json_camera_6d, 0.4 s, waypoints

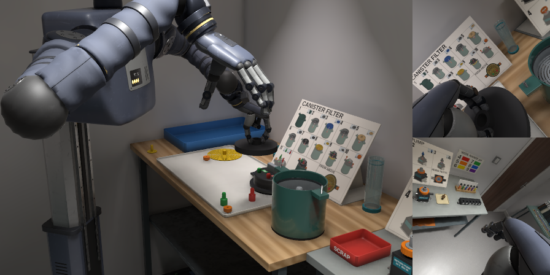R 52 -59 889, 1 95 31, 95 8 -29, 96, tips 15 -12 123, 21 106 124, 4 106 125, -13 107 122, -28 104 102. L 166 6 1604, 0 95 32, -94 12 -33, 26, tips 15 -25 124, 24 -65 125, 6 -67 126, -11 -43 56, -22 -42 51. Base. Camera 1578, -1 -95 -31
{"right": {"position": [0.052, -0.059, 0.889], "rotation": [0.306, -0.295, 0.905, 0.952, 0.084, -0.295], "gripper": 0.096, "thumb": [0.015, -0.012, 0.123], "index": [0.021, 0.106, 0.124], "middle": [0.004, 0.106, 0.125], "ring": [-0.013, 0.107, 0.122], "little": [-0.028, 0.104, 0.102]}, "left": {"position": [0.166, 0.006, 1.604], "rotation": [0.351, 0.297, -0.888, -0.936, 0.117, -0.332], "gripper": 0.026, "thumb": [0.015, -0.025, 0.124], "index": [0.024, -0.065, 0.125], "middle": [0.006, -0.067, 0.126], "ring": [-0.011, -0.043, 0.056], "little": [-0.022, -0.042, 0.051]}, "base": [0.000, 0.000, 0.000]}

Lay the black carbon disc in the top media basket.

{"right": {"position": [0.051, -0.059, 0.889], "rotation": [0.306, -0.295, 0.905, 0.952, 0.083, -0.295], "gripper": 0.096, "thumb": [0.015, -0.012, 0.123], "index": [0.021, 0.106, 0.124], "middle": [0.004, 0.106, 0.125], "ring": [-0.013, 0.107, 0.122], "little": [-0.028, 0.104, 0.102]}, "left": {"position": [0.237, 0.011, 1.471], "rotation": [-0.085, 0.310, -0.947, -0.996, -0.015, 0.085], "gripper": 0.011, "thumb": [0.016, -0.041, 0.120], "index": [0.023, -0.058, 0.123], "middle": [0.006, -0.058, 0.122], "ring": [-0.011, -0.043, 0.055], "little": [-0.021, -0.041, 0.051]}, "base": [0.000, 0.000, 0.000]}
